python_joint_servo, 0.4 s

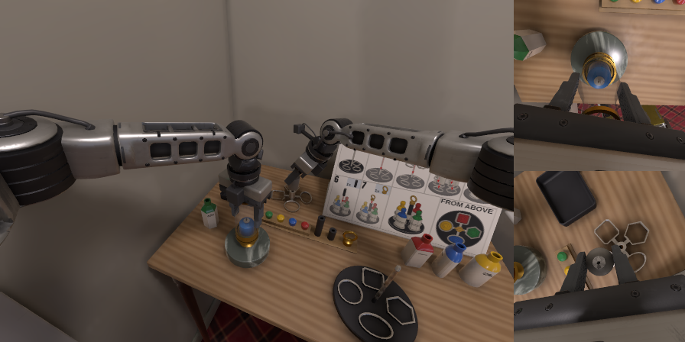R joints 86 33 -99 63 -78 52 -21, 631 -166 124, 32 35 -88, 74 -68 0, 37. L joints 93 7 -103 75 96 -79 -152, 476 -13 131, 0 0 -100, -62 -78 0, 57. Torso joints 429. Base. Camera 127 -8 518, 81 -7 -58, -9 -100 0
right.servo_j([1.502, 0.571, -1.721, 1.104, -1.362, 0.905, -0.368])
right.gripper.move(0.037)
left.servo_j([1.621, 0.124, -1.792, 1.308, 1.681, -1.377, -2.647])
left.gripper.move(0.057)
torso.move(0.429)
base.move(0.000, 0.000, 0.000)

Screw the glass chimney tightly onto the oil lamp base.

right.gripper.move(0.034)
left.servo_j([1.619, 0.124, -1.790, 1.307, 1.680, -1.378, -2.586])
left.gripper.move(0.068)
